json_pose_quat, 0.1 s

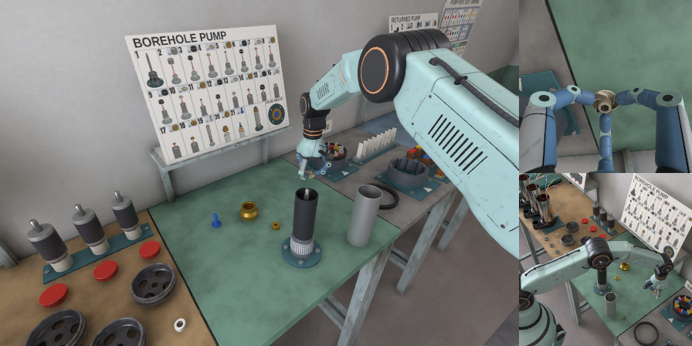R 590 -239 844, 0 -1 -100, 62 79 -1, 33, tips 0 -25 132, 21 12 132, -21 12 132. Base. Camera 75 308 1336, 70 -46 -55, -57 -82 -3
{"arm": {"position": [0.590, -0.239, 0.844], "rotation": [0.002, 0.326, 0.945, -0.004], "gripper": 0.033, "thumb": [0.000, -0.025, 0.132], "index": [0.021, 0.012, 0.132], "middle": [-0.021, 0.012, 0.132]}, "base": [0.000, 0.000, 0.000]}

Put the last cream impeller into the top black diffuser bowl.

{"arm": {"position": [0.569, -0.216, 0.881], "rotation": [0.002, 0.318, 0.948, -0.004], "gripper": 0.018, "thumb": [0.000, -0.021, 0.130], "index": [0.016, 0.009, 0.129], "middle": [-0.017, 0.009, 0.129]}}
